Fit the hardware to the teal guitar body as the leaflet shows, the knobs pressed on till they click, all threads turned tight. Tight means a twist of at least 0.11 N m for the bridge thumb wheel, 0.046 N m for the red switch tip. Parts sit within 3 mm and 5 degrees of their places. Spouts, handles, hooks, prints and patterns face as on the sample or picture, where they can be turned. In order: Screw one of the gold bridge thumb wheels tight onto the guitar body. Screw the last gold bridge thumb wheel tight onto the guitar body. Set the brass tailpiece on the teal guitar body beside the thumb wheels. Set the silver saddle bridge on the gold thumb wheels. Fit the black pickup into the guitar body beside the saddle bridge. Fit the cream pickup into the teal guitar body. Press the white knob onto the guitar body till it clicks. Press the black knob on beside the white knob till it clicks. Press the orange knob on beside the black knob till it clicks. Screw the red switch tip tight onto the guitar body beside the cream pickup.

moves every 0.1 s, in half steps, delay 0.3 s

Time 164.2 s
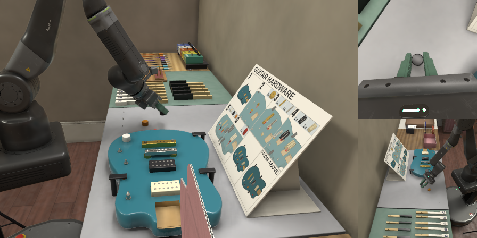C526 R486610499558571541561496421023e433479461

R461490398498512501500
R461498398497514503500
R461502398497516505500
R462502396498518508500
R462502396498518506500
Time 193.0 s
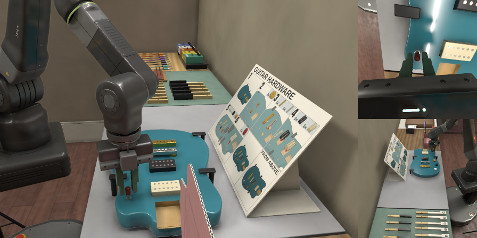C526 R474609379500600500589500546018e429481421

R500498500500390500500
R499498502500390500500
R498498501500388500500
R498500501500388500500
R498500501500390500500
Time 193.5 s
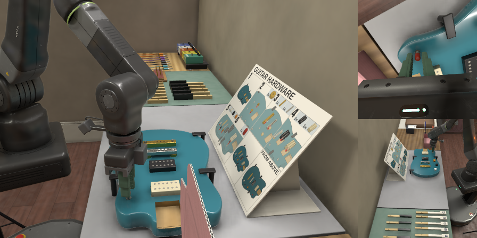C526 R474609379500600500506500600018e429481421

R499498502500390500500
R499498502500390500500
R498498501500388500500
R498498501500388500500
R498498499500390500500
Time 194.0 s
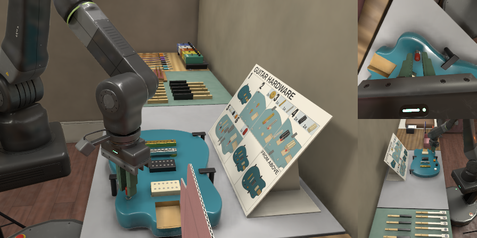C526 R474609379500600500417500555018e429481421

R500500500500390500500
R499500502501388498500
R499498502501396498500
R498498501500436500500
R498498501500478500500
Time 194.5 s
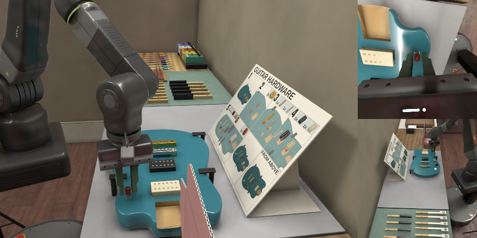C526 R474609379499600500410500456018e430481421

hold
R498498499500500500482
hold
R499500502
hold
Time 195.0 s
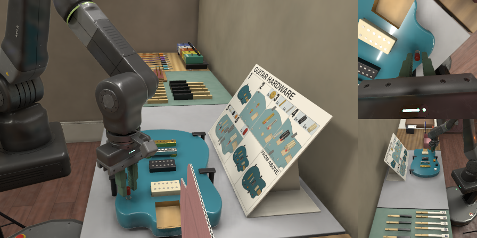C526 R474609379500600500434500425018e429480421

hold
hold
R498498501498508499500
R498500501498546499500
R498500501500588500500
R498500501500606500500
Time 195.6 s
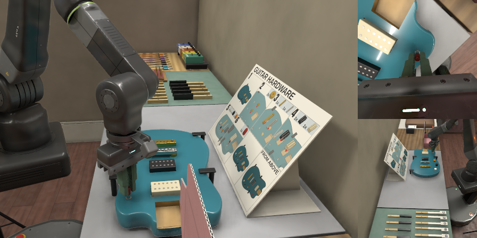C526 R474609379500600500434500425011e429481421

R498500501500610500500
R498500501500612500500
R498500501500612500500
R498500501500610500500
R499500502500610500500
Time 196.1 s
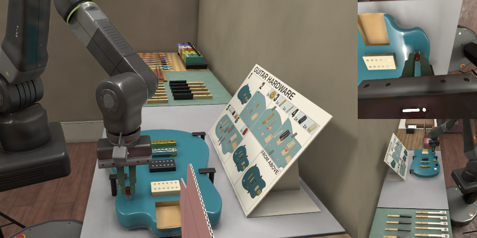C526 R474609379500600500401500490011e429480421

R499500502500612500500
R499500502500612500500
R499500502500610500500
R499500502500610500500
R498500501500610500500
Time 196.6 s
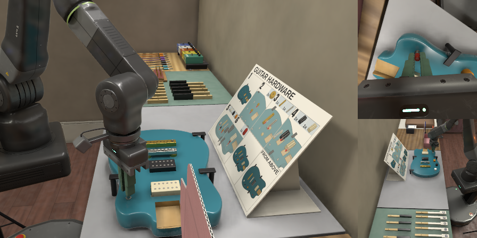C526 R474609379500600500441500581011e429480421

R498500499500612500500
R498500499500612500500
R500500500500610500500
R500500500500610500500
R498500499498612499500
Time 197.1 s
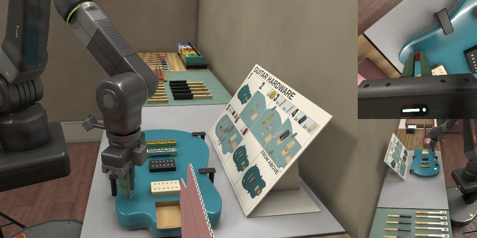C526 R474609379500600500540500592011e429481421

R498500499498612499500
R498500499500610500500
R498500501500610500500
R498500501500612500500
R498500501500612500500
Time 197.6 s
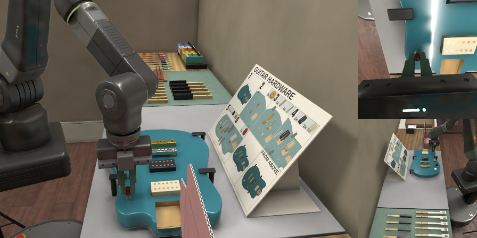C526 R474609379500600500599500511011e429481421

R498500499499610502500
R498500499499610502500
R498500499500610500500
R498500501500612500500
R498500501500604500500
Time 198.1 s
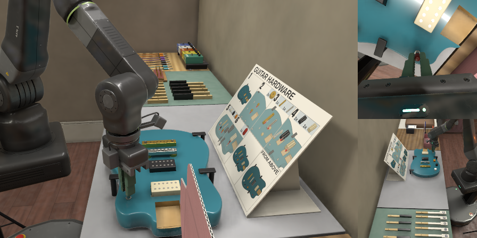C526 R474609379500600500560500420011e429481421

R498500501500564500500
R498500501500524500500
hold
hold
R498500501500498500510
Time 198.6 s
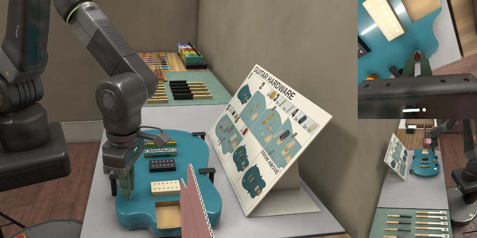C526 R474609379500600500475500403011e429480421

R498500501500498500508
hold
hold
hold
R500498500
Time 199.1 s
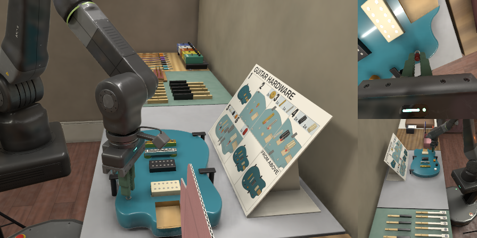C526 R474609379500600500473500404011e429480421

R500498500500492500500
R499498502500454500500
R498498501500412500500
R498498501500394500500
R498498501500390500500
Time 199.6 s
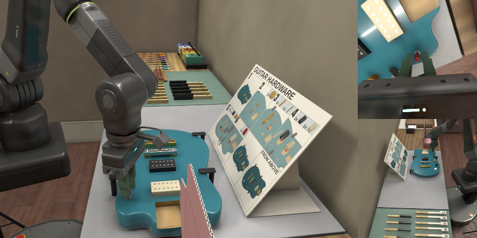C526 R474609379500600500475500403018e429481421

R499500502500388500500
R500500500500388500500
R500498500500390500500
R498498501500390500500
R498498501500388500500
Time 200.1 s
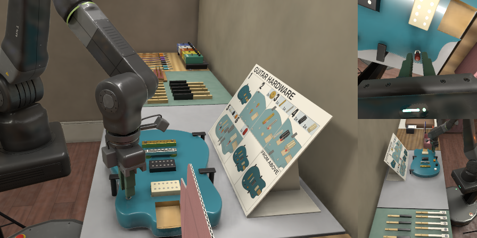C526 R474609379500600500564500423019e429481421

R499500502500388500500
R499500502500390500500
R498498501500390500500
R498498501500388500500
R499498502500388500500
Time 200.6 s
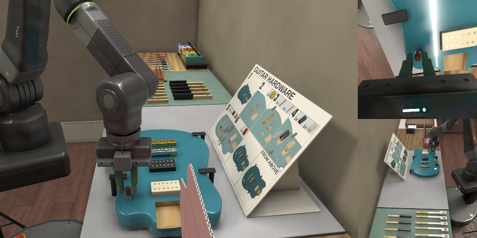C526 R474609379500600500599500517019e430481421

R499500502500390500500
R498500499500390500500
R498498499500388500500
R499498502500388500500
R499498502500390500500
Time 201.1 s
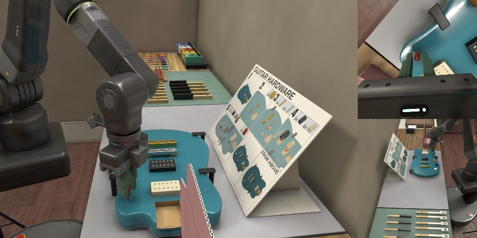C526 R474609379500600500536500593019e429481421

R498500501500390500500
R498500501500388500500
R498498501500388500500
R499498502500388500500
R499498502500390500500
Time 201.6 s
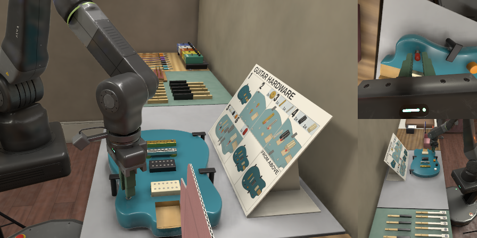C526 R474609379500600500437500578019e430481421

R498498501500390500500
R498498499500388500500
R500500500501388498500
R499500502501396498500
R498498501500436500500
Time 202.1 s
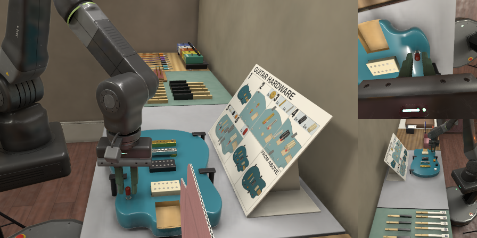C526 R474609379499600500401499485019e429481421

R498498501500478500500
hold
R499500502500500500481
hold
hold
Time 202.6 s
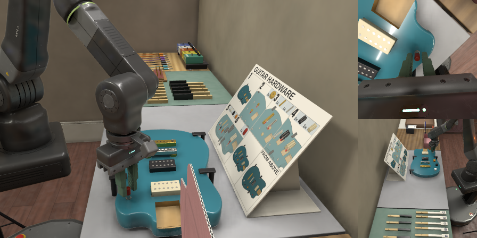C526 R474609379500600500435500424019e429481421

R498498501
hold
hold
R498498501500508500500
R498498501500546500500
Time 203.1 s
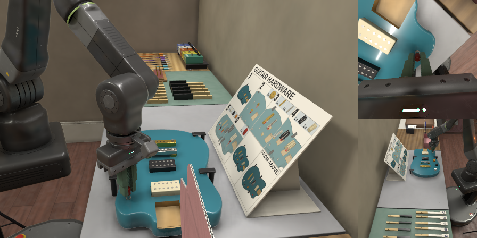C526 R474609379500600500435500424011e430481421

R498498501500588500500
R498498501500608500500
R498498501500610500500
R498498501500610500500
R498498501500610500500
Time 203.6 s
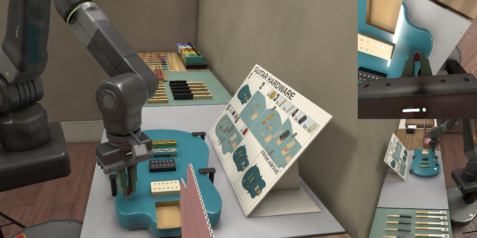C526 R474609379500600500413500450011e429481421

R498498501500612500500
R498498501500612500500
R498498501499610502500
R498498501499610502500
R498498501500612500500
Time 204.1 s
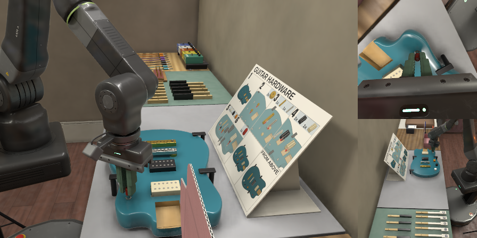C526 R474609379500600500413500550011e429480421

R498498501500612500500
R498498501500610500500
R498498501500610500500
R498498501500612500500
R498498501500612500500
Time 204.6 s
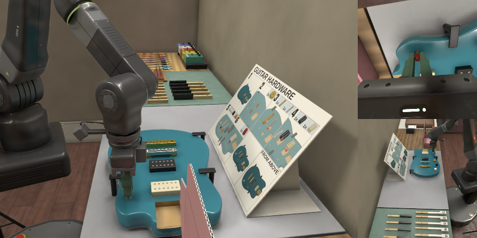C526 R474609379500600500499500600010e429481421

R498498501500610500500
R498498501500610500500
R498498499500612500500
R498498499500612500500
R498498499500610500500
